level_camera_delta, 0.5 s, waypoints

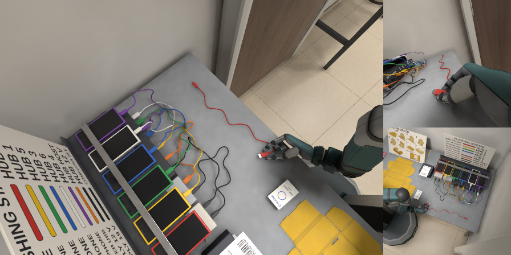R 232 710 134, -85 46 -25, -29 0 96, 4, tips 19 31 126, 17 56 126, 6 45 64. Base. Camera 719, -5 95 31, 100 5 0

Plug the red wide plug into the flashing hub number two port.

R502489501500500499496t499526491i502481492m500500500 B500500500
